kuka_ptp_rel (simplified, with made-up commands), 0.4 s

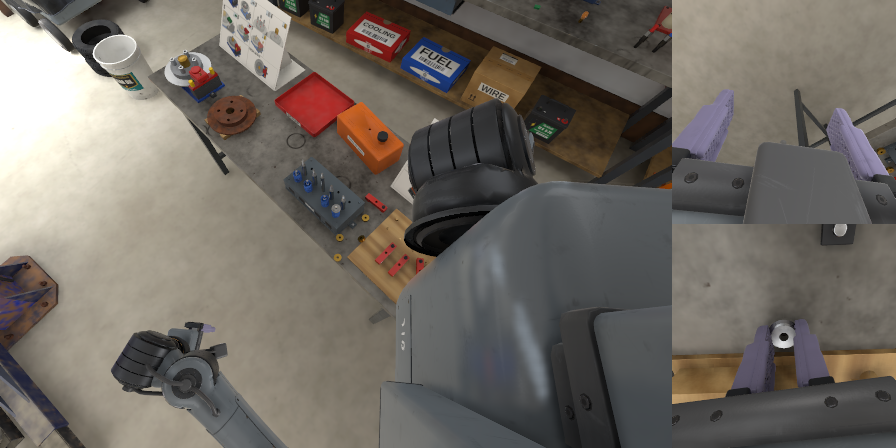R joints -40 37 -71 80 31 -29 88, -193 -240 26, -1 0 -100, 52 85 0, 23. L joints 18 -7 -37 86 21 -106 17, 463 -7 302, 0 0 -100, 0 -100 0, 94. Torso joints 772. Base. Head -85 68. Camera 165 -57 1020, 3 -37 -93, -100 -9 0

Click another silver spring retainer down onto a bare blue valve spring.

R: PTP_REL {A1 -4.51, A2 12.05, A3 -3.53, A4 21.73, A5 9.85, A6 -7.71, A7 -7.94}
R: GRIP(0.0)
L: PTP_REL {A1 0.02, A2 0.05, A3 0.03, A4 0.03, A5 -0.01, A6 -0.03, A7 -0.03}
